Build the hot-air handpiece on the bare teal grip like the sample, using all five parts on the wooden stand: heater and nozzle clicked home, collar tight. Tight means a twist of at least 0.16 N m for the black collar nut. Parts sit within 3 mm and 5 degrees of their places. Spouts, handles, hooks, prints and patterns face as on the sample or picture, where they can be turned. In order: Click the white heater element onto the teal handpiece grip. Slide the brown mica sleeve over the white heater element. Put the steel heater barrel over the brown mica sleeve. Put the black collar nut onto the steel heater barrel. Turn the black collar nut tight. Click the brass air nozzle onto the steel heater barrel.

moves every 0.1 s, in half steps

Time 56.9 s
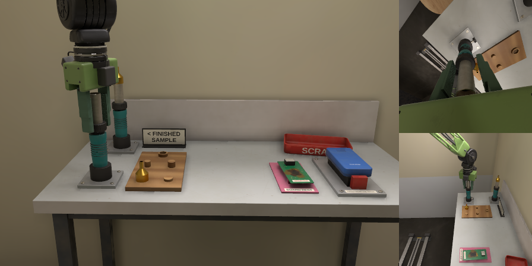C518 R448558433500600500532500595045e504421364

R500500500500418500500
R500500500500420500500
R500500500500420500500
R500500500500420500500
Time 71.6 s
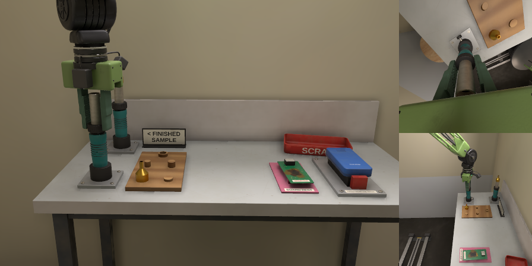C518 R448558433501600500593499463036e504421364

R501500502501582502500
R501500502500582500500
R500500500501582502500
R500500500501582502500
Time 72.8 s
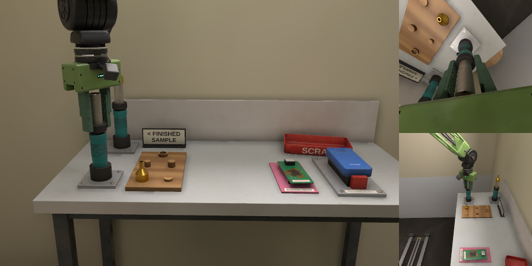C518 R448558433500600499443500418036e504421364

R501500502500580500500
R501500502500580500500
R501500502500582500500
R501500502500582500500
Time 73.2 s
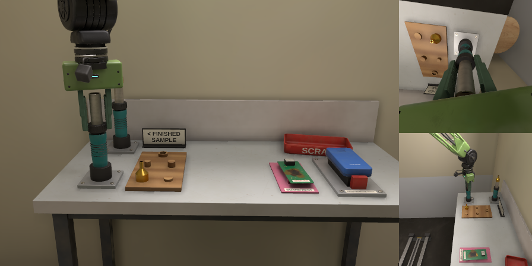C518 R448558433500600500404500473036e504421364

R501500502500582500500
R501500502500582500500
R501500502500582500500
R501500502500582500500
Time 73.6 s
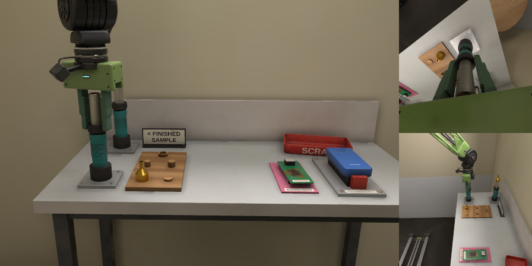C518 R448558433500600500406500535036e504421364

R501500502500582500500
R501500502500582500500
R501500502500582500500
R501500502500582500500
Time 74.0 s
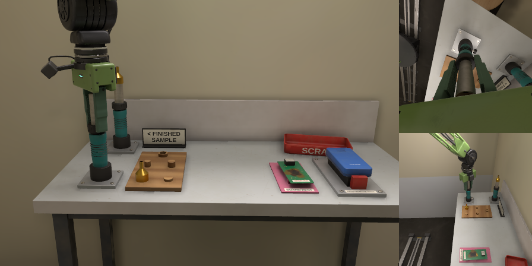C518 R448558433500600500444500583036e504421364

R501500502500582500500
R501500502500582500500
R501500502500576500500
R501500502500566500500
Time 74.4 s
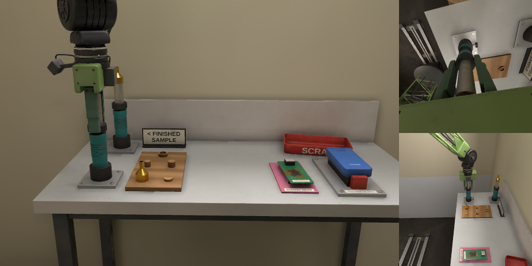C518 R448558433500600500501500600036e504421364

R501500502500560500500
R501500502500560500500
R501500502500548500500
hold
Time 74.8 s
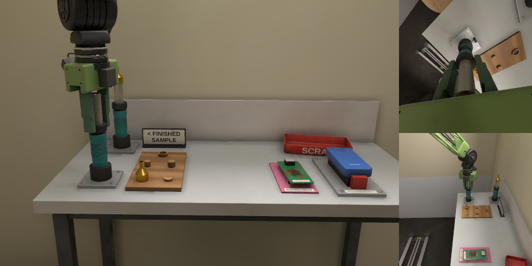C518 R448558433500600500540500592038e504421364

R499500503500508500500
hold
hold
R499500503500526500500
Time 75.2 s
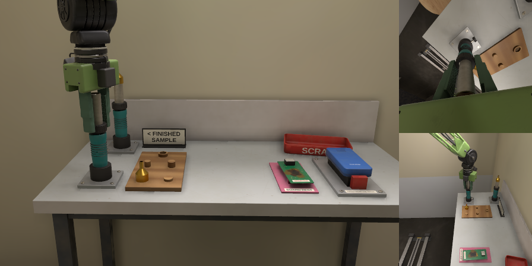C518 R448558433500600499543500591037e504421364

R499500503500546500500
R501500502501536502500
hold
hold
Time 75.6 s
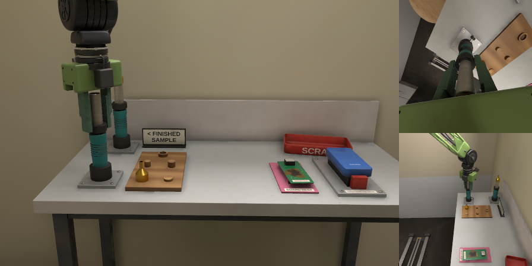C518 R448558433499600500562501578037e504421364

hold
R501500502499500498513
hold
R500500500
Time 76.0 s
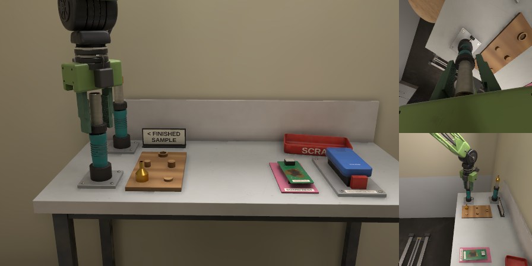C518 R448558433500600499562500578049e504421364

hold
hold
hold
R500468500
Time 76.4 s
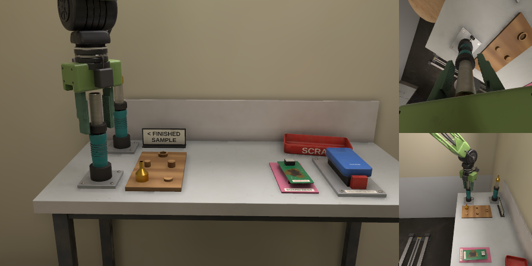C518 R448558433500600499562500578050e504421364

R500434500
R500414500502500504500
R498416501503502507500
R501434502508510516500
